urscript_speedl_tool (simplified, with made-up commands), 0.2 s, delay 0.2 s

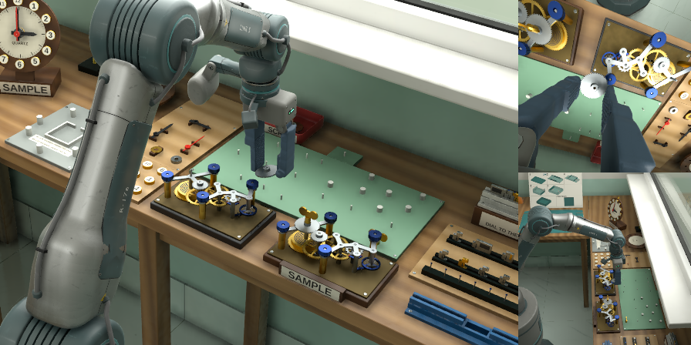R 44 848 1274, 5 100 1, -85 4 52, 39. Base. Camera 934, 3 56 83, 100 -5 0

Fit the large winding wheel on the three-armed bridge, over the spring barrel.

speedl(in_tool([0.024, 0.092, -0.008, -0.04, 0.14, -1.42]), a=5)
rq_move(153)
set_base([0.000, 0.000, 0.00])
